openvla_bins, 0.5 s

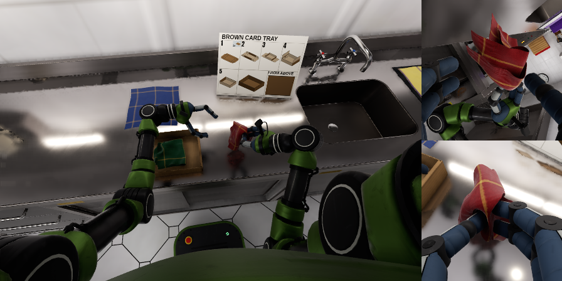R 142 -24 734, -33 -26 91, 82 -55 14, 1, tips 0 -11 145, 12 8 146, -12 6 146. L -6 -63 791, 88 42 24, 47 -86 -20, 70, tips 0 44 145, 12 -43 147, -12 -43 147. Base. Camera 813, 0 -48 -88

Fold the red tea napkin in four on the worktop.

125 125 130 124 132 142 0 128 128 128 128 128 128 128 128 128 125 127 127 150 126 129 141 128 128 128 128 128 128 128 128 128 128 128 128
